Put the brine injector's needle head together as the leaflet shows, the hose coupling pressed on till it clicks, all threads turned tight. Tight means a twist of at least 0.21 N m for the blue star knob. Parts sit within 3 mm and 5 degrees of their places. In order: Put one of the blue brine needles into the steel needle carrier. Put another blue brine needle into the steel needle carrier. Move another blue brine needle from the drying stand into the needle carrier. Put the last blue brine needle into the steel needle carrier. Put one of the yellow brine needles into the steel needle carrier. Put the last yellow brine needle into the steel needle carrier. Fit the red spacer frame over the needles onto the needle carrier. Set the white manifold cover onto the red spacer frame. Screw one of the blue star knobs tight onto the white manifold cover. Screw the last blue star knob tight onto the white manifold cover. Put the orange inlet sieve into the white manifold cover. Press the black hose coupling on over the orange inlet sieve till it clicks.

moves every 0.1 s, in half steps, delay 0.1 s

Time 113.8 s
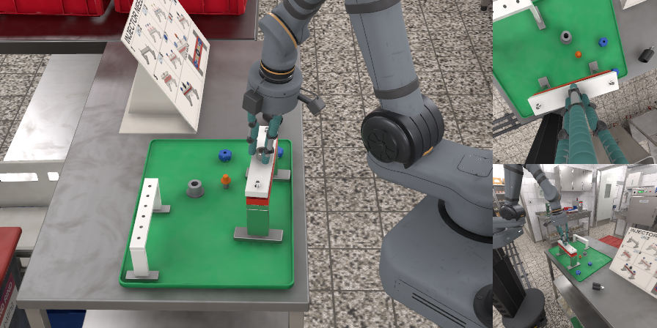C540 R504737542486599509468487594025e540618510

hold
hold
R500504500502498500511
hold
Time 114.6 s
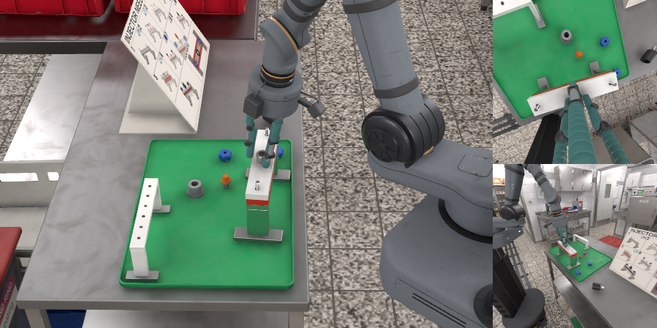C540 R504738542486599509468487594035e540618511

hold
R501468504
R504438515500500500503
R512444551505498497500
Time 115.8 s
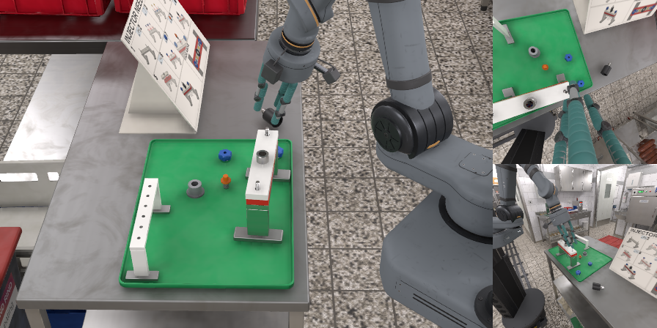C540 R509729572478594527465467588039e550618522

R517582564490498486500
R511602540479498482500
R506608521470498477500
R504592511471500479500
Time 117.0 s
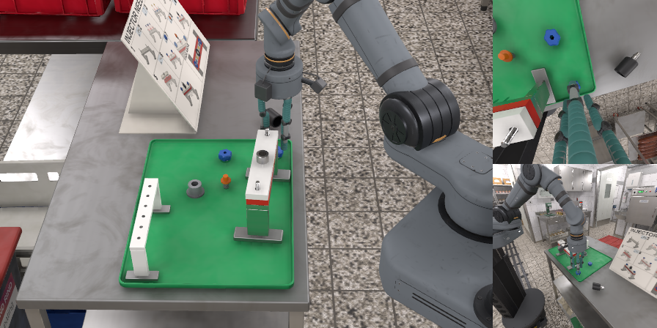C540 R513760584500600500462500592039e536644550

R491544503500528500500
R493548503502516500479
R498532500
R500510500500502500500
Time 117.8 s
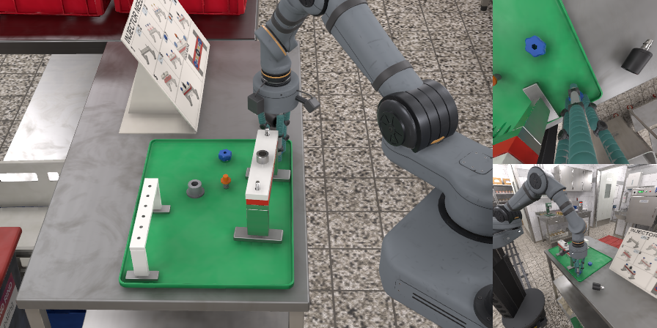C540 R512769585500600500479500598025e533650553

hold
R500500500500500500490
hold
hold
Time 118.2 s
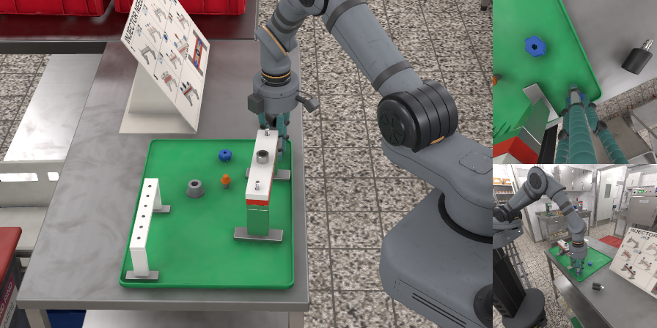C540 R512769585500600500479500598025e533650553

hold
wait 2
R500470500
R500438498
R501414492500496500500
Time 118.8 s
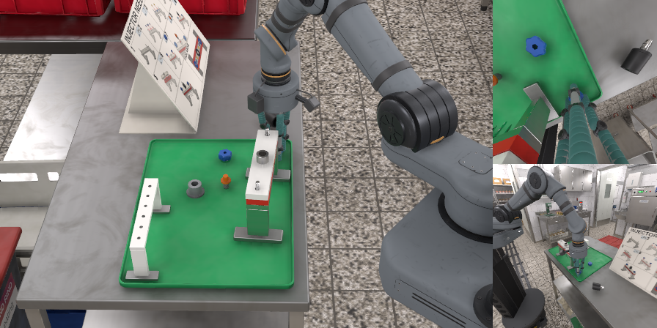C540 R511765585500600500479500598025e535646551

R498408487500490500500
R495406481500482500500
R493410470498474498500
R490422462498466498500
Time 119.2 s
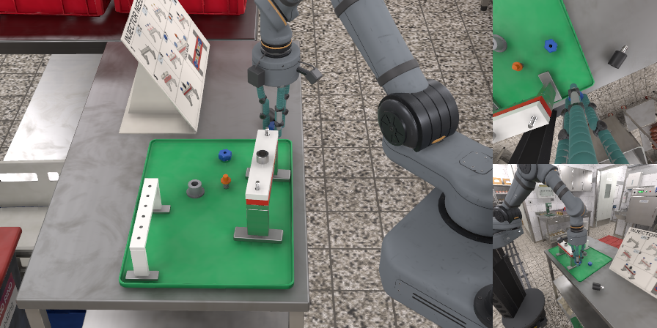C540 R511745582499600501470498595025e539633542

R489438458498464498500
R492462466498472500500
R494478477498478500500
R492478466498468500500
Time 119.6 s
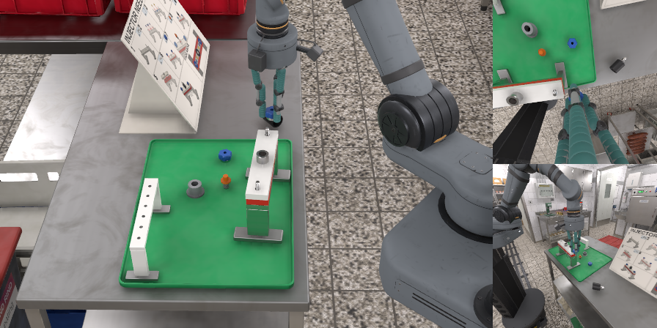C540 R509734574500600501449499586025e541627535

R488472453500456498500
R488484453500460498500e494484462
R492502466500472500500
R494508485500484500500
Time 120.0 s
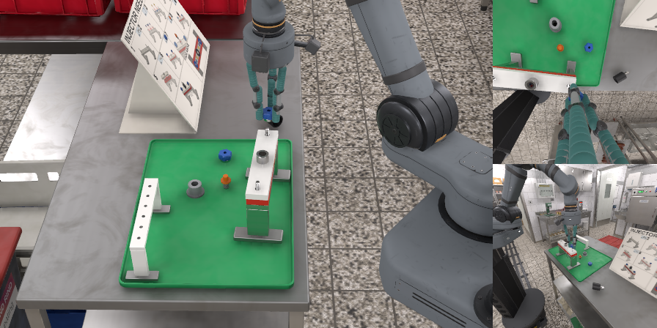C540 R507730565500600501427499569025e541624528

hold
R500500502498500500500
R500500500
hold
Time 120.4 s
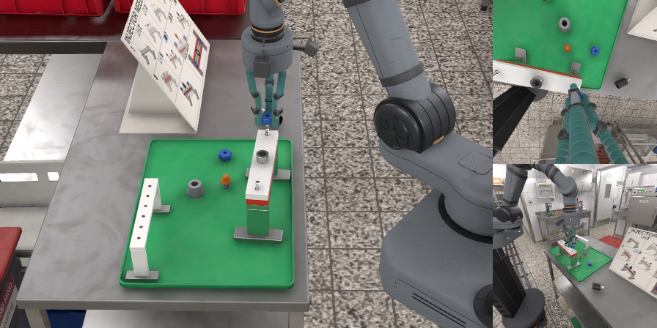C540 R507731564500600500424500565025e540624528

hold
R498506500
R498514500
R498518500
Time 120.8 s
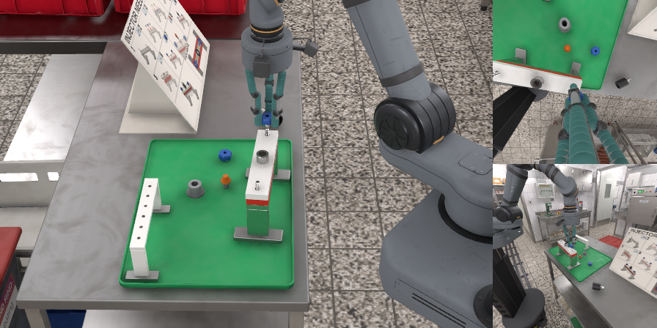C540 R507732564500600500424500566025e540624528

R498518500
hold
hold
R500500500
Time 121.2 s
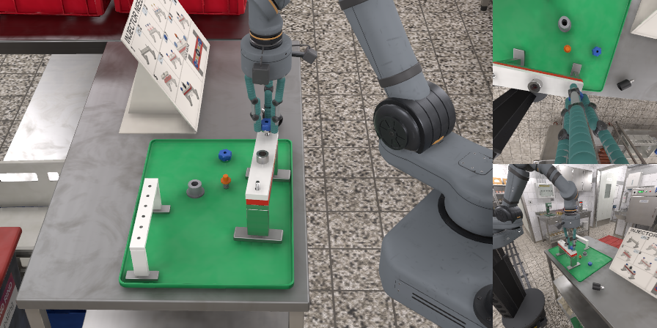C540 R506734564500600500425500566025e539625529

hold
R500502500
R500510500
R500516500500508500500
R500514500500544500500
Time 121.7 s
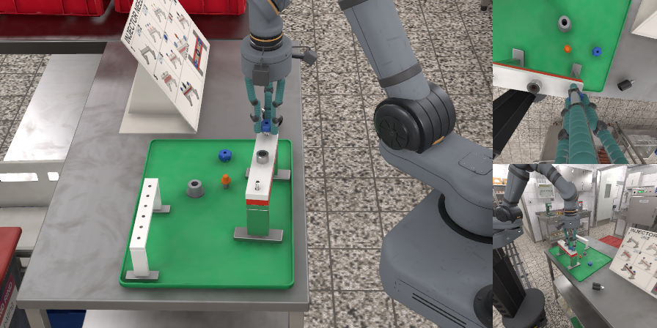C540 R507736564500600500426500567025e538626530

R500506500500584500500
R500504500500604500500
R500504500500610502500
R500504500500610502500
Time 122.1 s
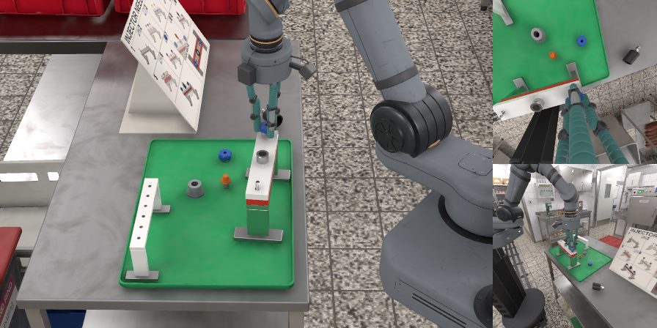C540 R507737564500600500487500599025e537626529

R500504500500608502500
R500504500500608502500
R500504500500610502500
R500504500500610502500
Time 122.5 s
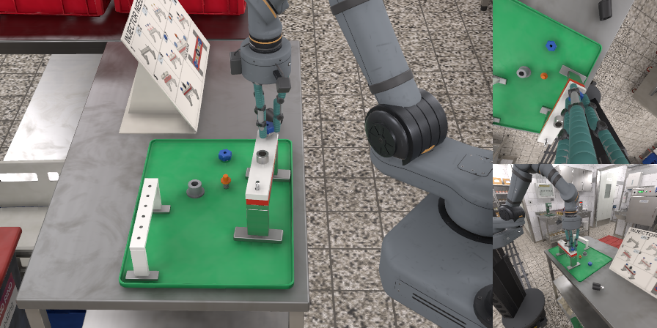C540 R506737564501600500562499578025e535627527

R500504500502610502500
R500504500501610504500
R500504500501610504500
R500504500502610502500
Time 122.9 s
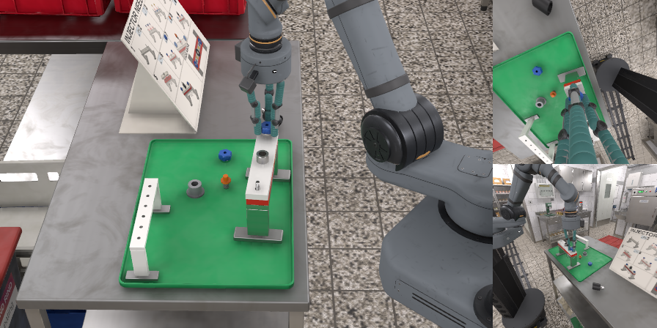C540 R506737564500600500600500510025e534628526

R500504500500610502500
R500504500500610502500
R500504500502610502500
R500504500502610502500
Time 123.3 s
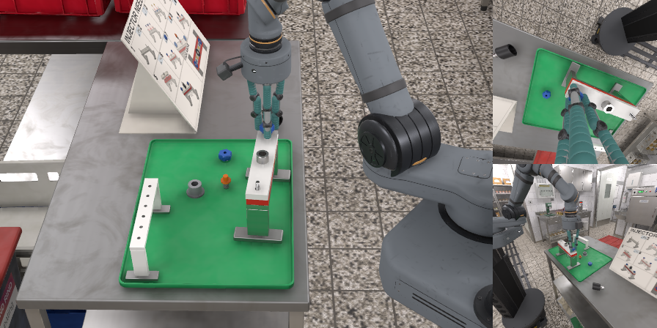C540 R506737564501600500575500434025e533629524

R500504500500608502500
R500504500500608502500
R500504500502610502500
R500504500502610502500
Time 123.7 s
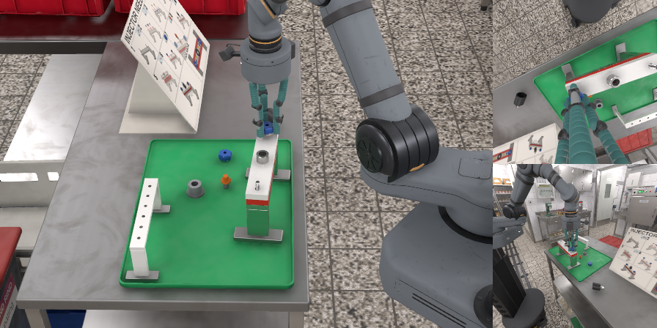C540 R506737564501600500505500400025e532630523

R502504500502610502500
R502504500502610502500
R502504500502602502500
R502504500500564502500
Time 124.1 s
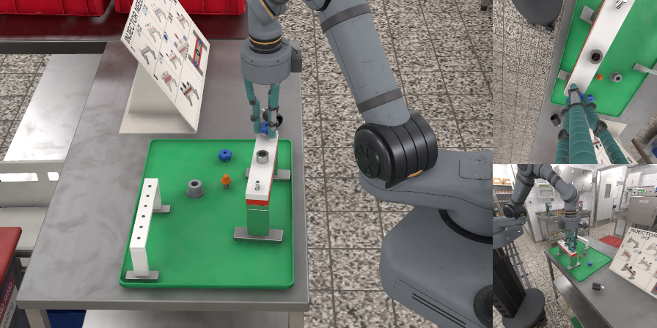C540 R506737564501600500433501426025e531631521

R502504500500524502500
hold
hold
R502504498500494500512
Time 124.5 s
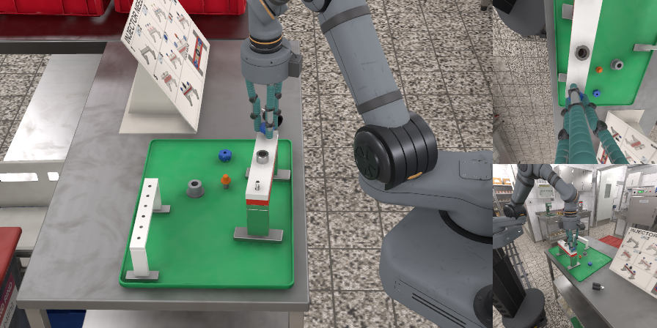C540 R506737564501600500426500433025e531632521

R502504500500480500500
R500502500500446500500
R498500500502412500500
R500500500502398500500
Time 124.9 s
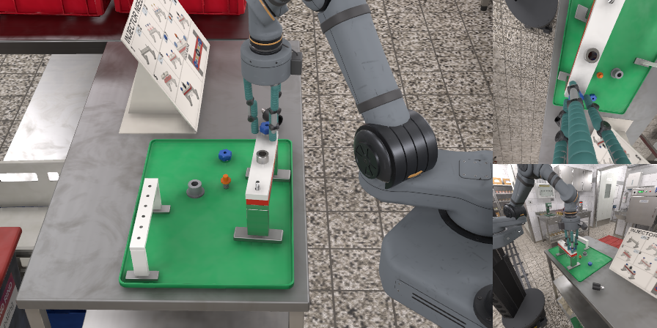C540 R506737564501600501456501410037e531631522

R500500500500396500500
R500498502500396500500
R500500502500394498500
R500500500500396498500
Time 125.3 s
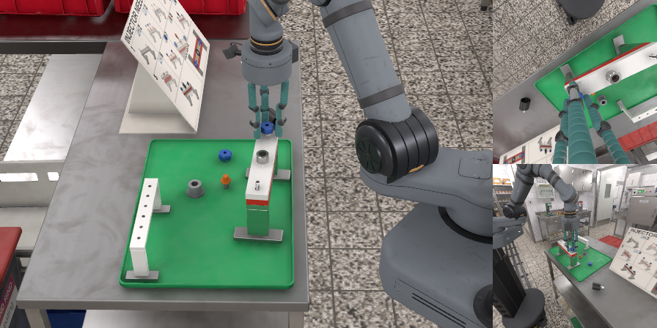C540 R506737564500600501532501405037e532629523

R500500498500396498500
R500500500500394500500
R500500500498396500500
R500500502498396498500
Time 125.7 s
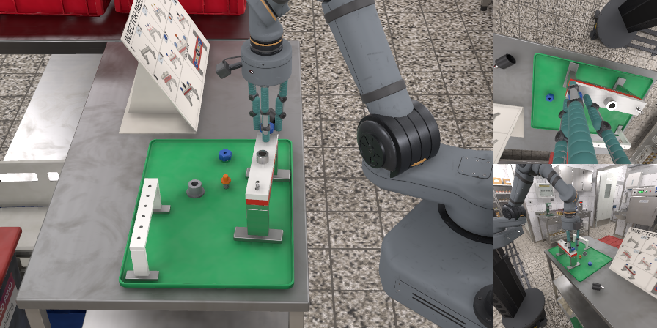C540 R506737564500600501590500456037e533628525

R500500500500396498500
R500500500500396500500
R500500498500396500500
R500500500500394500500
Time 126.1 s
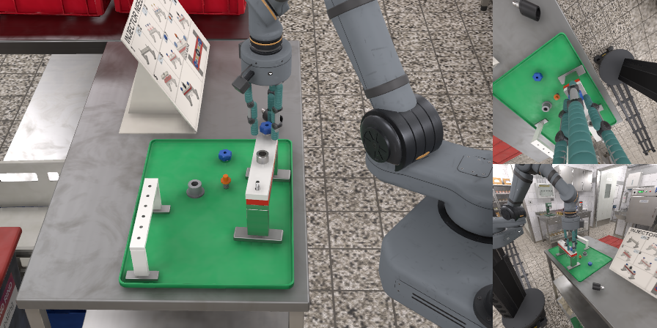C540 R506737564500600501595500531037e534627526

R500500500500394498500
R500500502500396498500
R500500500500396498500
R500500500500394500500e503500505
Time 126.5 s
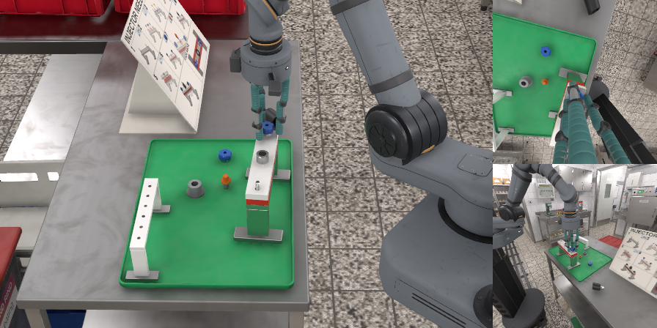C540 R506737564500600501545499589037e536626528

R500500500498394500500
R500500500500396498500
R500500500500396498500
R500500500500396498500
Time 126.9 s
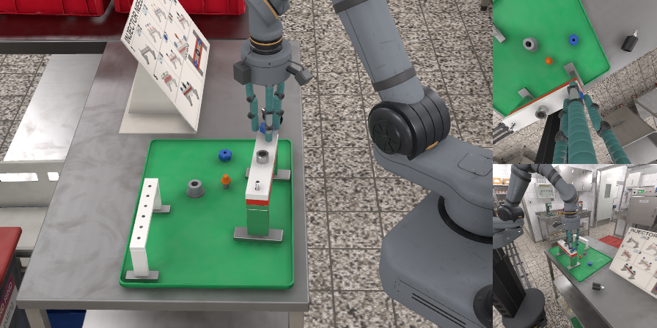C540 R506737564500600501469500595037e537626529

R500500500500396500500
R500500500500396500500
R500498500500400498481
R500500500500422498500
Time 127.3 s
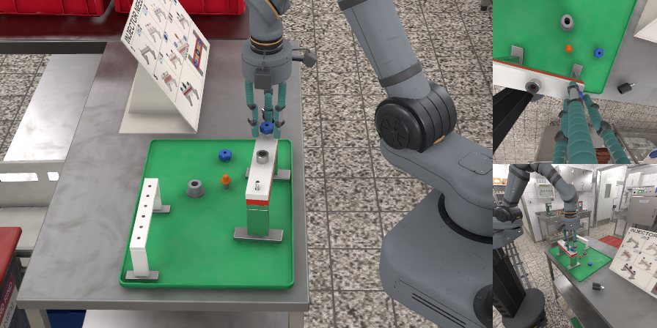C540 R507737564500600501411500546037e539626531

R500500500500454500500
R500500500500500502500
R498500500500542502500
R498500500500576500500
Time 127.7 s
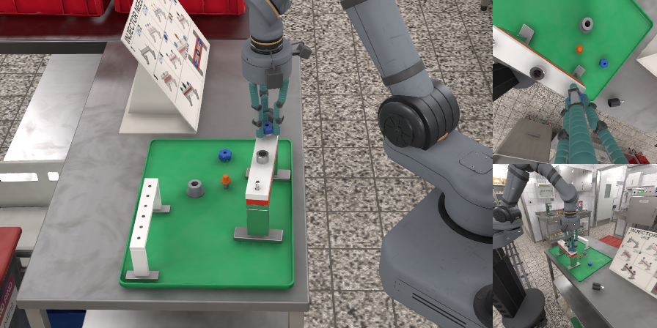C540 R507737564500600500409500541025e539626531

R498500500500600500500
R500500500500608502490
R500500500500610502500
R500500500500610502500
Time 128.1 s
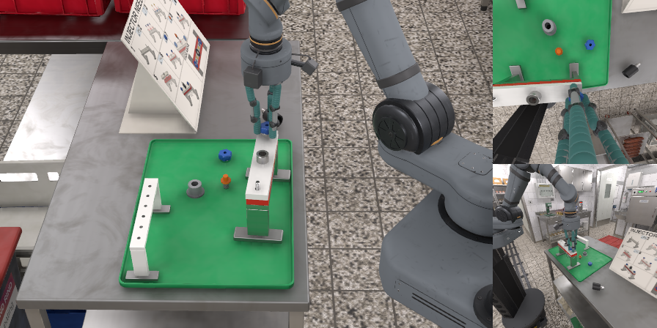C540 R507737564501600501464500593025e537626530

R500500500500610502500
R500500500500612502500
R500500500499610504500
R500500500501610504500
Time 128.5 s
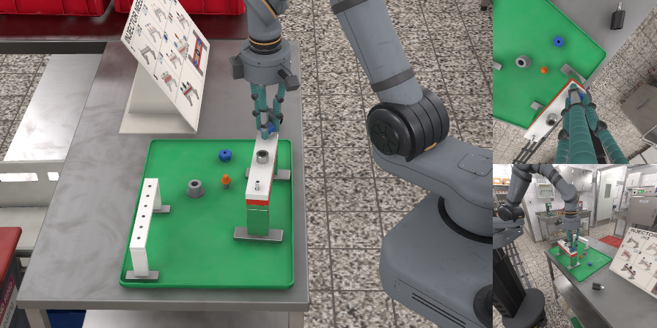C540 R506737564501600500543500590025e535627528

R500500500502612502500
R500500500500610502500
R500500500502610502500
R500500500502610502500
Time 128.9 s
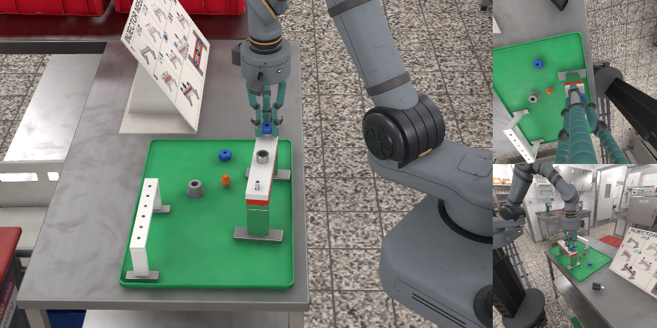C540 R506737564501600500596499529025e534628527

R500500500502610502500
R500500500502610502500
R500500500502610502500
R500500500502610502500
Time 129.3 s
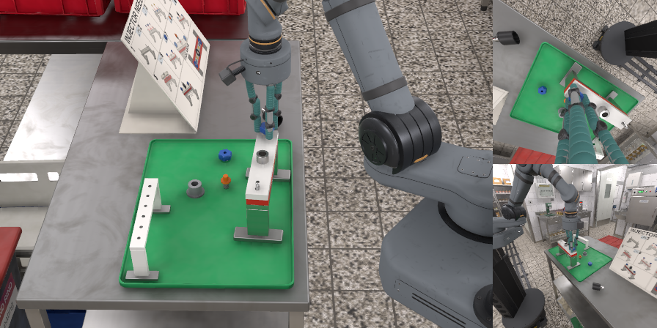C540 R506737564501600500586499450025e533629525

R500500500502610502500
R500500500502612502500
R500500500502610502500
R500500500502610502500
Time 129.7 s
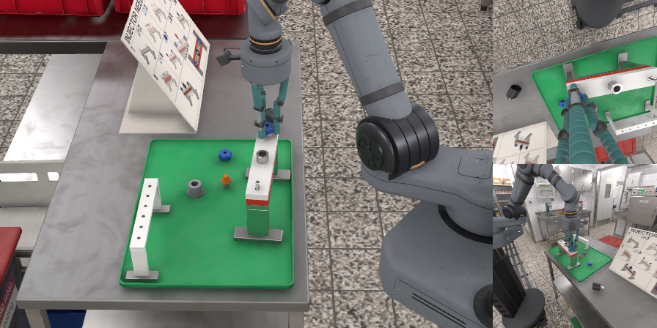C540 R506737564501600500522500402025e532630524

R500500500502610502500
R500500500502610502500
R502500500502610502500
R502500500502610502500
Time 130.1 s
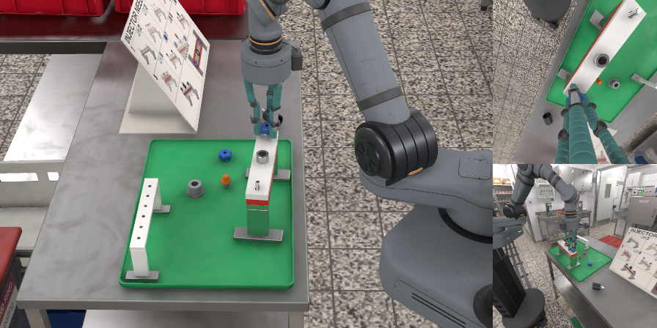C540 R506737564501600500444500417025e531631522

R502500500502604502500
R502500500502566502500
hold
hold
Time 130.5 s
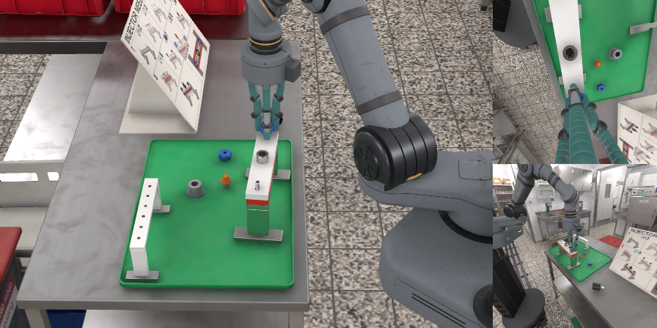C540 R506737564500600500411500454025e531632521

hold
R502500500500492500512
R502500500500478500500
R502500500502444500500
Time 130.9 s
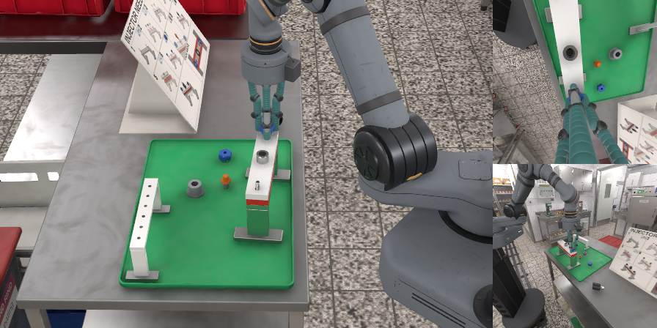C540 R507737564501600500414500448029e531632521

R498498500502412500500
R498498498500398500500
R500500500500396498500
R500502502500396498500
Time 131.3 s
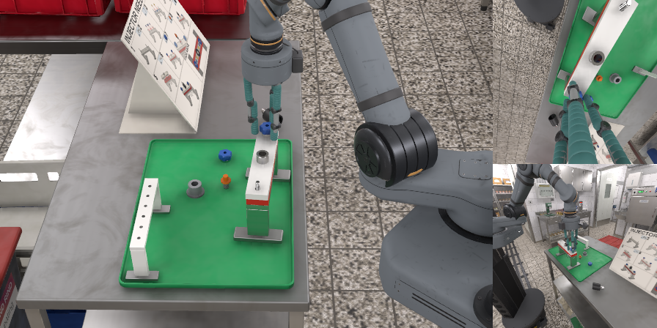C540 R507737564500600501468501405037e532630522

R500500500500394500500e502498502
R500500500500396500500
R498500500500396500500
R500500500500394498500
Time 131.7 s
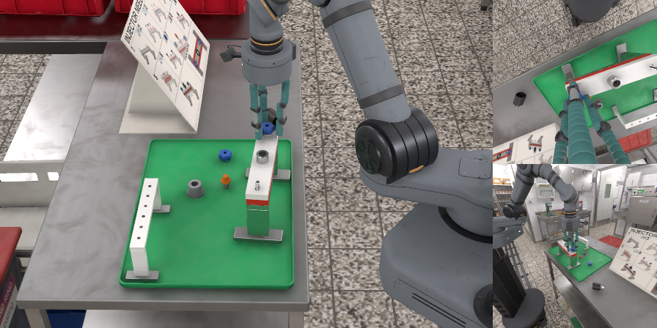C540 R506737564500600500544500410037e532630523

R500500502500394498500
R500500500500396500500
R500500498500396500500
R500500500500396500500
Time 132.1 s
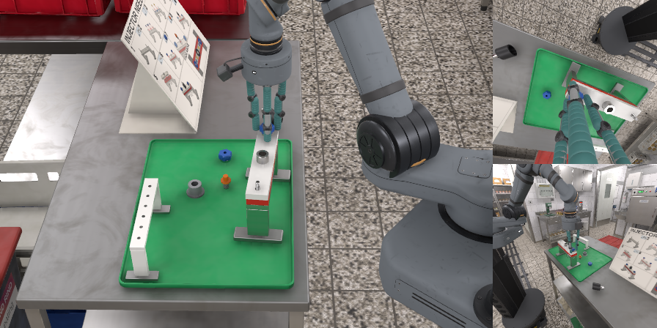C540 R506737564500600501595500468037e533628524

R500500500500396498500
R500500500500396498500
R500500500500394498500
R500500500500394500500
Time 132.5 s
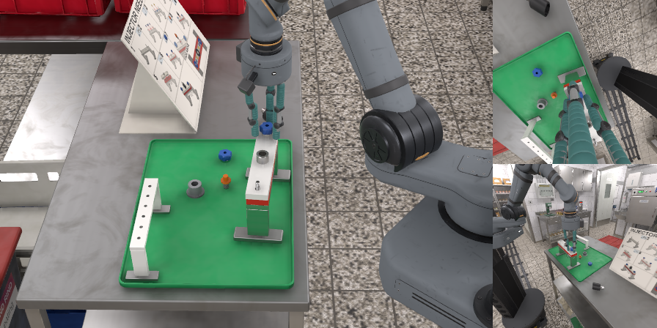C540 R506737564500600501590499544037e534627526

R500500500498394500500
R500500500500396498500
R500500500500396498500
R500500500500396498500
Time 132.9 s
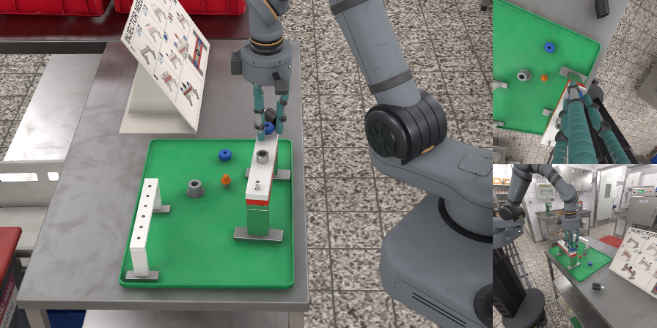C540 R506737564500600501532499595037e536626528

R500500500500394500500
R500500500500396500500
R500500500500396498500
R500500500500394498500
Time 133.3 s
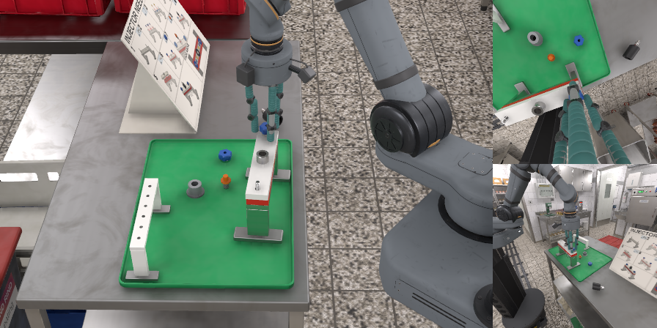C540 R507737564500600501456499590037e537626530

R500500500500400498481
R500500500500424500500
R500500500500454500500
R500500500500498500500
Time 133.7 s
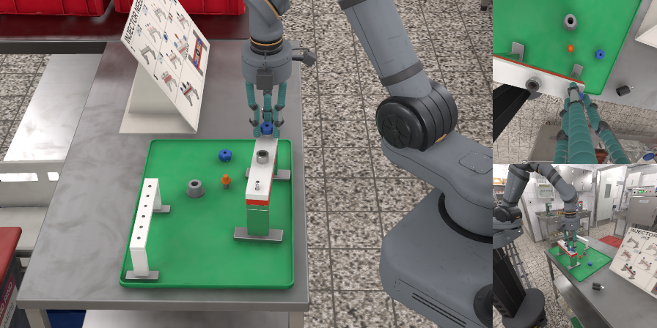C540 R507737564500600501414500552026e539626531

R498500500498540500500
R498500500500576500500
R498500500500596502500
R500500500500604502490
